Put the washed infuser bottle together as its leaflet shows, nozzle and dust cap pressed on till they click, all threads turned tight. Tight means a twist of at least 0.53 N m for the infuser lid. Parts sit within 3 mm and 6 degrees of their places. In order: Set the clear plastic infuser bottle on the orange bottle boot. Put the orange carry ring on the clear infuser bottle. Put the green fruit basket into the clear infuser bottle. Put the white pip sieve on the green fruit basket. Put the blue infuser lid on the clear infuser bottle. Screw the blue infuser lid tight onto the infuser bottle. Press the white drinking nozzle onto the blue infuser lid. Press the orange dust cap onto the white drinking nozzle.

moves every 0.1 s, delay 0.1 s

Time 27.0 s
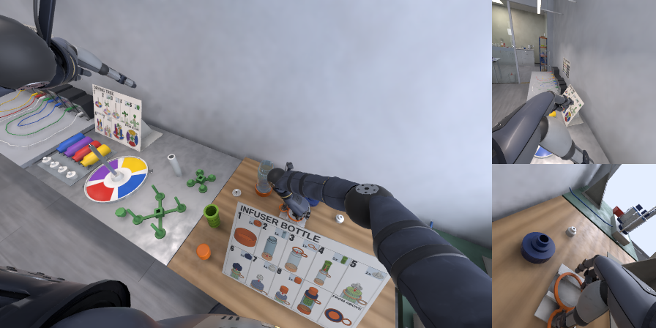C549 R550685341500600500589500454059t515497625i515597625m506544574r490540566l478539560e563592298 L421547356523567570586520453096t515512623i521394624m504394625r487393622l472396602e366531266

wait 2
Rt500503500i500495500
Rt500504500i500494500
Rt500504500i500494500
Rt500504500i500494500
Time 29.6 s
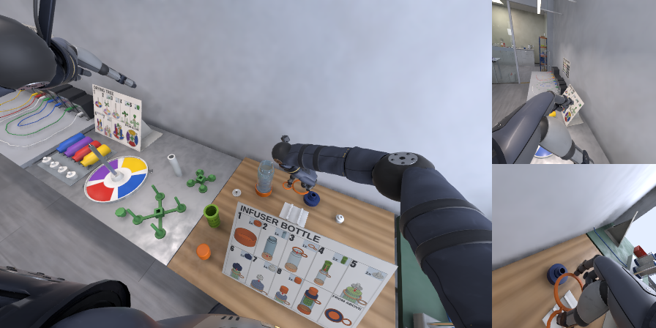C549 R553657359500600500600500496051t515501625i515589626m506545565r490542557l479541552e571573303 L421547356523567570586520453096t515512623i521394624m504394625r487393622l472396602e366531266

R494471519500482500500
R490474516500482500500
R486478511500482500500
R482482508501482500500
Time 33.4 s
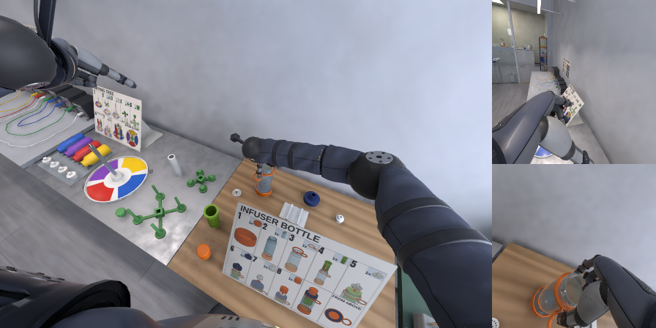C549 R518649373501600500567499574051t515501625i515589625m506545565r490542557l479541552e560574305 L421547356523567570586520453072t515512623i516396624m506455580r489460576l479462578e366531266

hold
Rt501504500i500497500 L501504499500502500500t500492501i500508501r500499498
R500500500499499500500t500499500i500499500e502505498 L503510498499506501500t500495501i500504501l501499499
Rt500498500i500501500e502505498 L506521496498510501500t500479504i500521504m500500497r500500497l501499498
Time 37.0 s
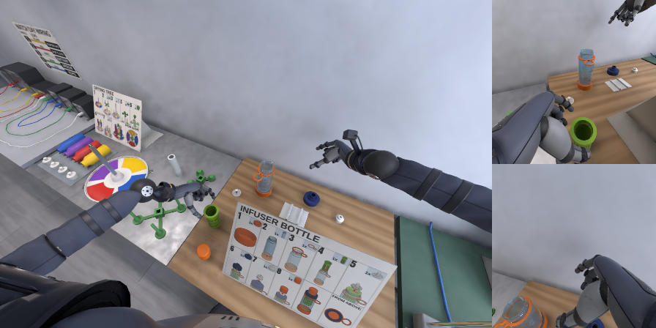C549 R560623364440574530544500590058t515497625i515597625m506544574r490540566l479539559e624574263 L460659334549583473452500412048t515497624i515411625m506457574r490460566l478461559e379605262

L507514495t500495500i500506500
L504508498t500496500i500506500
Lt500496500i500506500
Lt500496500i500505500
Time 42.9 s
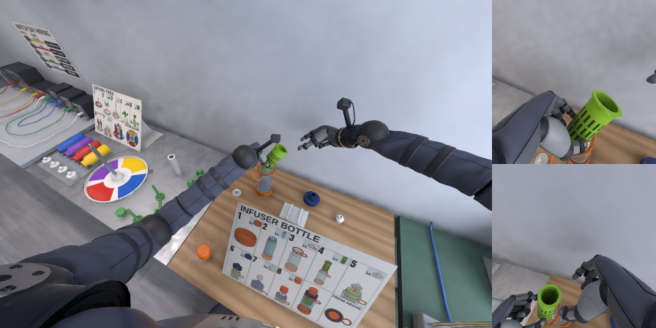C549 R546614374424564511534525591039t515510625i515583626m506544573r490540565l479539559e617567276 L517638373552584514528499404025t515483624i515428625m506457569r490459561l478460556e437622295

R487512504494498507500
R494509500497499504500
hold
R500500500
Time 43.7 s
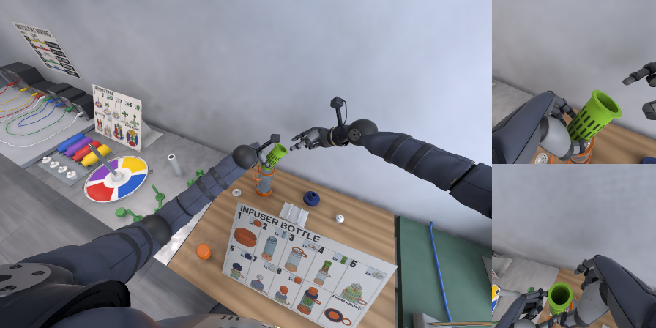C549 R541618376418557504528535589051t515502624i515591625m506544574r490540566l478539560e611571281 L517638373552584514528499404025t515483624i515428625m506457569r490459561l478460556e437622295

R486510501t500512500i500489500m500500499r500500498l500500499
R485510501t500497499i500503499m500500501r500500501l500500501
R485510501r500500501
R489509500499500499500t500494500
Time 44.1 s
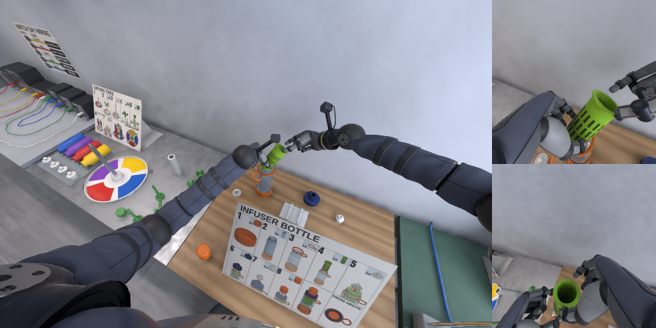C549 R534622376418557504528535589041t515509624i515585626m506544574r490540566l479539560e608573284 L517638373552584514528499404025t515483624i515428625m506457569r490459561l478460556e437622295

R494505500i500502500
hold
Rl500500499
hold
Rt500504500i500494500
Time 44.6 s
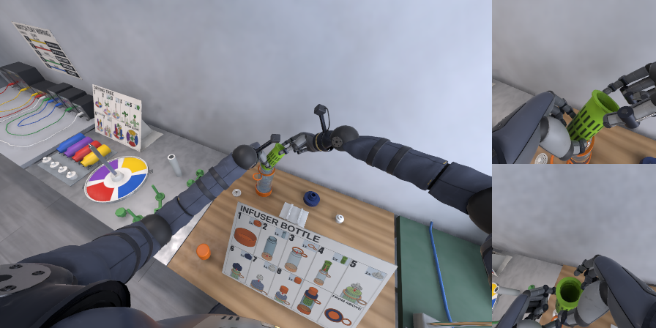C549 R532624376419558503528535589047t515504625i515589625m506544575r490540566l479539560e606574285 L517638373552584514528499404025t515483624i515428625m506457569r490459561l478460556e437622295

hold
Ri500495500
Rt500503500i500495500
Rt500503500i500495500
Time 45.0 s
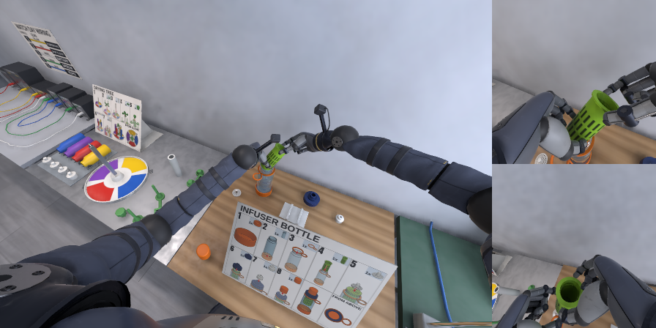C549 R532624376419558503528535589041t515508625i515583625m506544575r490540566l479539559e606574285 L517638373552584514528499404025t515483624i515428625m506457569r490459561l478460556e437622295

Rt500503500i500495500
Rt500503500i500499500
Rt500502500i500497500m500500499r500500499
Rt500503500i500496500m500500497r500500497l500500498
Rt500503500i500494500
Rt500504500m500500497r500500497l501500497
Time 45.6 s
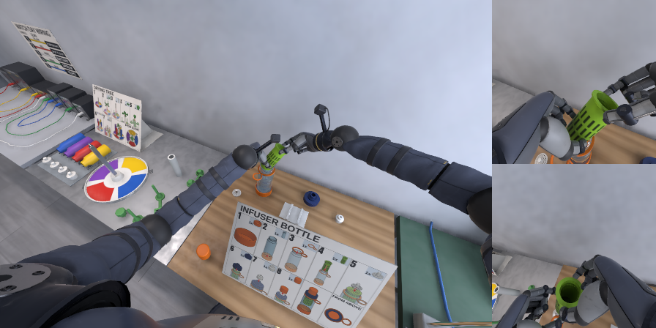C549 R532624376419558503529535589037t515510625i515580625m506544573r490540565l478539559e606574285 L517638373552584514528499404025t515483624i515428625m506457569r490459561l478460556e437622295

Rm500500497r500500497l501501498
Rm500500497r500501498
Rr500501498l500501499 Lt499497500i500503500
L500500500500499500500t500499500i500501500
Lt500501500i500499500
Lt500502500i500497500
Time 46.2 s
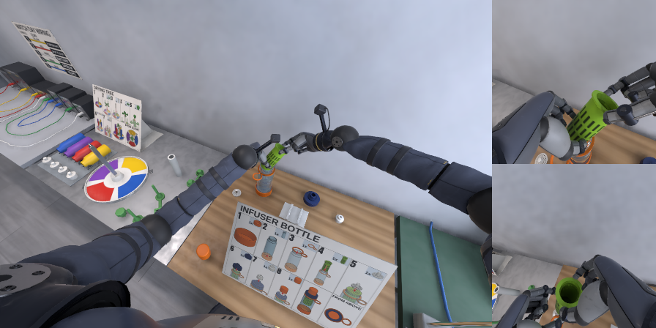C549 R532624376419558503529535589037t515510625i515579626m506544569r490541561l479540555e606574285 L517638373552584514528499404026t515483624i515428625m506457569r490459561l478460556e437622295

L500500500t500504500i500496500
Lt500506500i500493500m500500501r500500501
L498497499t500511500i500487500m500500503r500500502l500500502
L494489498t500508500m500500504r500501503l501501503
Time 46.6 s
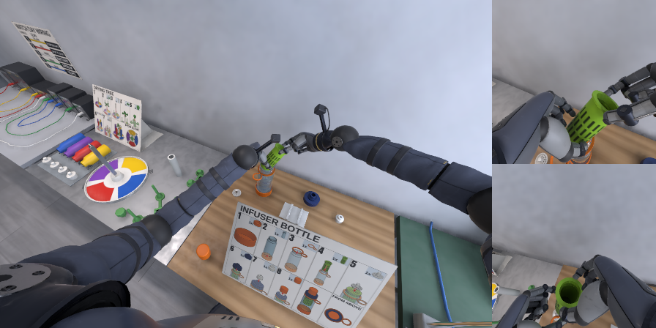C549 R532624376419558503529535589037t515510625i515579626m506544569r490541561l479540555e606574285 L516638373552584514528499404034t515488624i515422625m506457569r490459561l478460556e437622295

L486483497500501500500m500500504r500501503
L475480495500500500500i500497500l500500502
L464485494500498501500r500500502l500500501
L458499494500497502500l500500501
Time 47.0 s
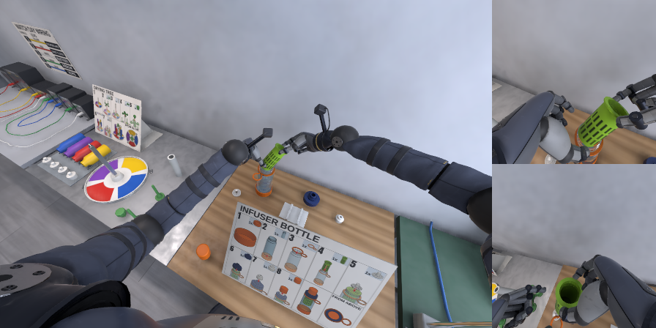C549 R532624376419558503528535589037t515510625i515579626m506544569r490541561l479540555e606574285 L508631371551585515529499404046t515495624i515412625m506457573r491460565l479461559e432622295

R501497500 L456510494500497502500m500500501e464501485
R505491501 L457514494499497501500e464500483
R509485502 L460514495499497502500e469499482
R509482502501500499500 L468511496500497502500e477498485
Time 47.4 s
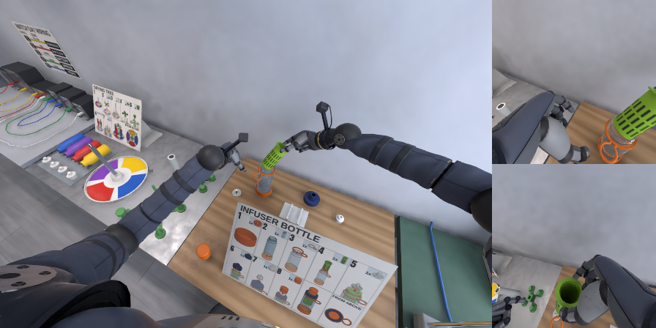C549 R534621377419558503529535589037t515510625i515579626m506544569r490541561l479540555e607573285 L489635369548586517534499406046t515495624i515412625m506457574r491460566l479461559e417622289

R504483501501500497500 L478508497500498501500e484499489
R495488499502500491500 L490503499e492500495
R487493497503500486500 L497501500e498500499
R481495495504500484500 Le500499501
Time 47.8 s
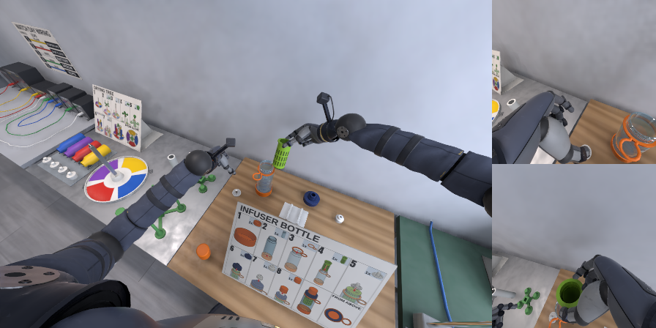C549 R534616377424565505532530590037t515510625i515579626m506544569r490541561l479540555e608568286 L481638368547586518536500407046t515495624i515412625m506457574r491460566l479461560e410622284

R479496494504500483500
R478495494504500483500
R479495495505500483500
R480496495505500484500
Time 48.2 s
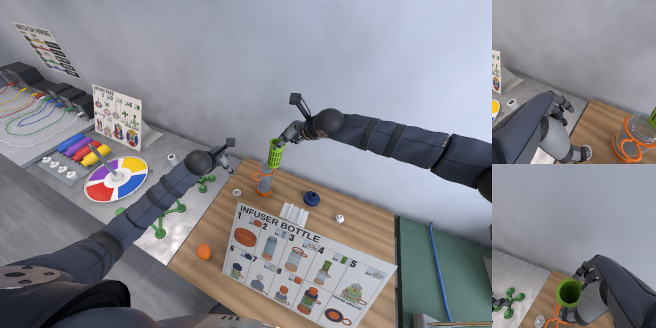C549 R526614375443582510538515591037t515510625i515579626m506544569r490541561l479540555e602560291 L481638368547587518536500407046t515495624i515412625m506457574r491460566l479461560e410622284

R482496495504500485500
R486498496502500488500
R490498498502500492500
hold
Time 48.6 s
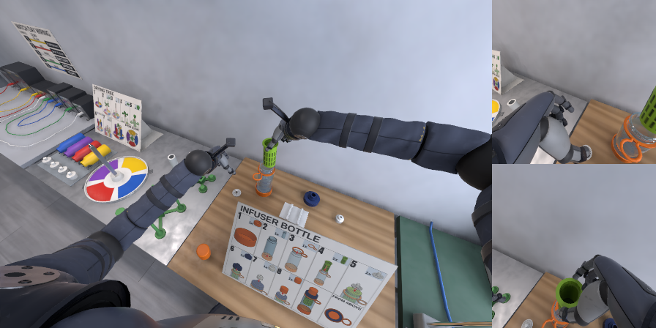C549 R519613373461591514539502592037t515510625i515579626m506544569r490541561l479540555e594556296 L481638368547587518536500407046t515495624i515412625m506457574r491460566l479461560e410621284

hold
hold
hold
R500503500
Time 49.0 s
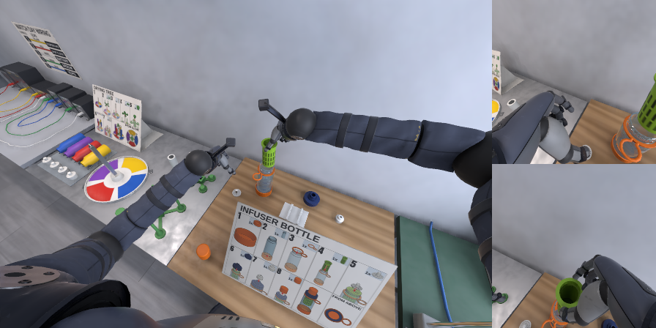C549 R518613373462591515539501592037t515510625i515579626m506544569r490541561l479540555e593555297 L481638368547587518536500407046t515495624i515412625m506457574r491460566l479461560e410621284

R500507500
R500508500
R501506500
R501505499
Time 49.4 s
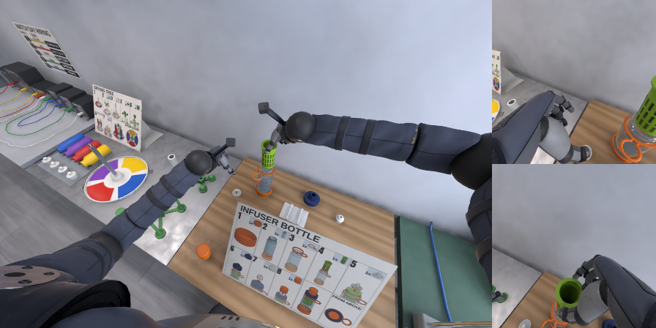C549 R519616373462591515539501592037t515510625i515579626m506544569r490541561l479540555e593557297 L481638368547587518536500407046t515495624i515412625m506457574r491460566l479461560e410621284

R501504499
R500502500
hold
hold
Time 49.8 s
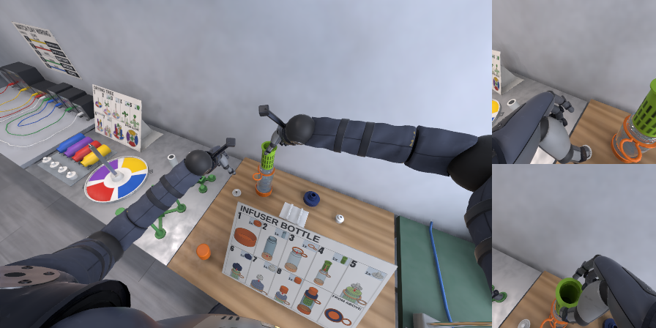C549 R519618373462591515539501592037t515510625i515579626m506544569r490541561l479540555e593558297 L481638368547587518536500407046t515495624i515412625m506457574r491460566l479461560e410622284

hold
R500504499
R500509499
R500514500e498505501
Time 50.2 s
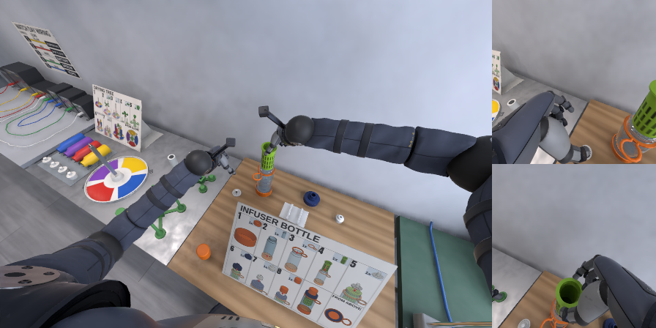C549 R519619373462591515539501592037t515510625i515579626m506544569r490541561l479540555e593558297 L481638368547587518536500407046t515495624i515412625m506457574r491460566l479461560e410621284

R500518500e496506502
R500523500
R500527500
R500530499
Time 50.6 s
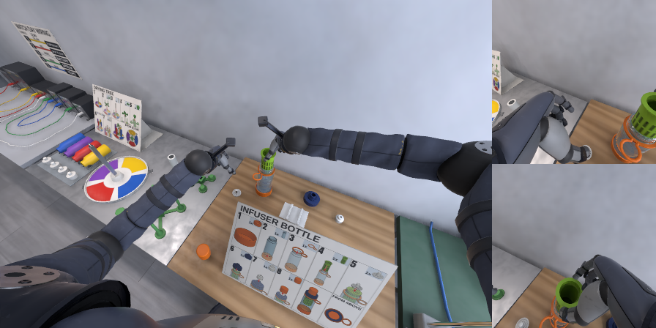C549 R519628373462591515539501592037t515510625i515579626m506544569r490541561l479540555e591561298 L481638368547587518536500407046t515495624i515412625m506457574r491460566l479461559e410621284

R500529499
R501524500
R501518500
R500513500
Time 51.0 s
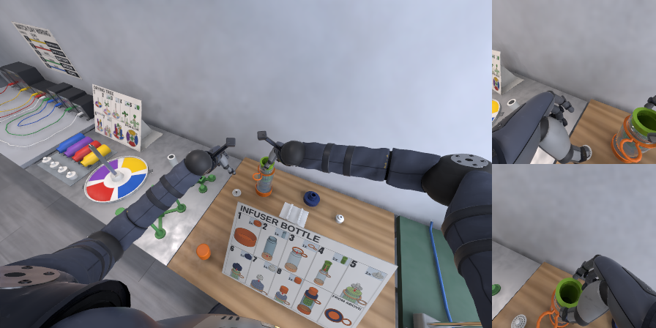C549 R519639373462591515539501592037t515510625i515579626m506544569r490541561l479540555e590569298 L481638368547587518536500407046t515495624i515412625m506457574r491460566l479461560e410621284

R500510499
R500506499
hold
hold
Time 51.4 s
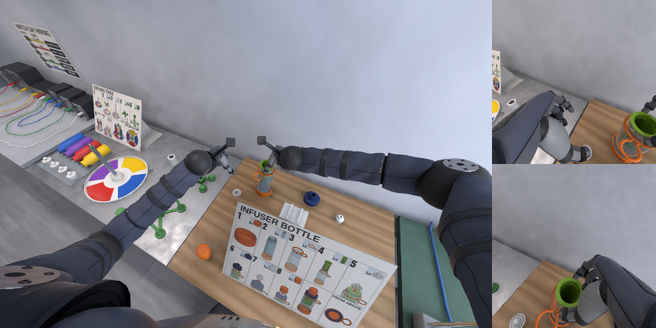C549 R519643373462591515539501592036t515510625i515579626m506544569r490541561l479540555e589572298 L481638368547587518536500407046t515495624i515412625m506457574r491460566l479461560e410621284

R500500500500499500500t500503500i501497500 Lt500495500i500504500
Rt500501500i500499500 Lt500488500i500512500
Rt500499500i500501500 Lt500488500i500512500
R501498500500501500500t500498500i500502500 Lt501496500i501505500
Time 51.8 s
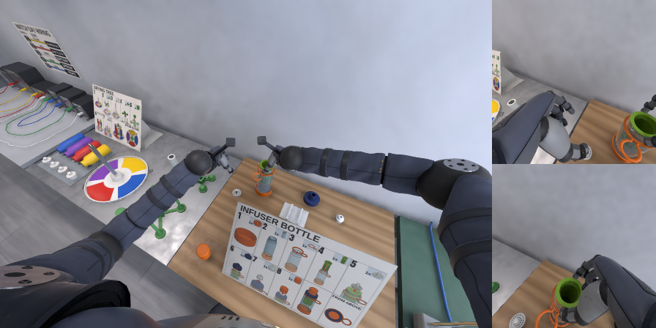C549 R519643373462591515539501592037t515510625i515580626m506544569r490541561l479540555e589572298 L481638368547587518536500407035t515488624i515419625m506457574r491460566l479461560e410621284

R504491498t500496500i500503500 Lt502483498i502516498m500500498r499500498l500500498
R508482497t500495500i500504500 L500502500500499500500t500498500i500501500m500499500r499500500l501500500
R516473495500500501500t500494500i500509500m500500503r500500502l500500502 L500511498500499501500t500498500i500503500
R524469493501500503500t500497500m500500504r500499503l500499503 L499523497499498502500t499506501i499494501m500500501l500500501
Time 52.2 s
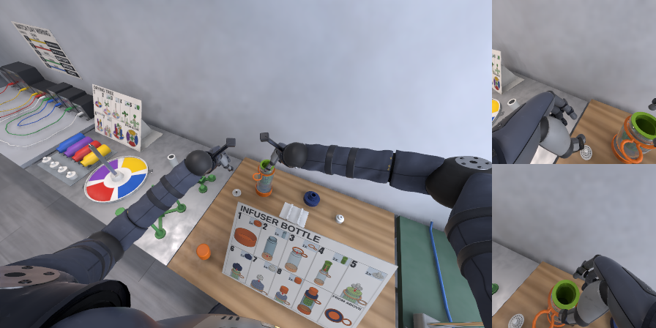C549 R522638372462591515539501592043t515505625i515583626m506544569r490541561l479540555e591569297 L481639368547587518536500407020t515478624i516429625m506456574r490460565l479461559e410622284

R533472492503501505500m500500504r500499504 L498537496498497504500r500500501
R540478491504502508500m500500503r500500502l500499502 L498547495498497505500
R544483491504502510500r500500502 L499550496499497504500e508508488
R545487491505501510500l500500501 L501549497499497504500e510507492
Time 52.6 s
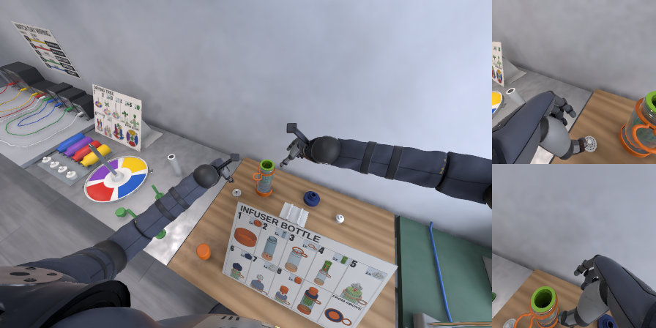C549 R537626369454587521541500591049t515503625i515590626m506544574r490540564l478539558e606564288 L480657366541590517540500408026t515482625i515425626m506457574r490460566l478461560e412625279

R544492491505501510500 L503541499498497504500
R542497491505502510500 L504530501499498503500
R535500493504502508500 L503515501
R525501495502501506500
